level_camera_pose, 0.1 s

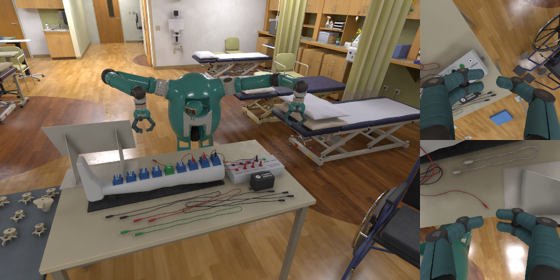R -363 653 1244, 1 100 1, -98 1 -19, 19, tips 0 -18 130, 12 17 130, -12 18 130. L 507 624 1310, 0 100 0, 95 0 -30, 18, tips 0 18 129, 12 -17 131, -12 -17 131. Base. Camera 912, 1 49 87, 100 -2 0
R409663561501600501402501481019t500500500i500500500m500500500 L627656578500600500595500470018t500500500i500500500m500500500 B500500500

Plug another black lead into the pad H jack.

R409663561501600501402502481019t500499500i500501500 L627656578500600500595500470019 B503496495
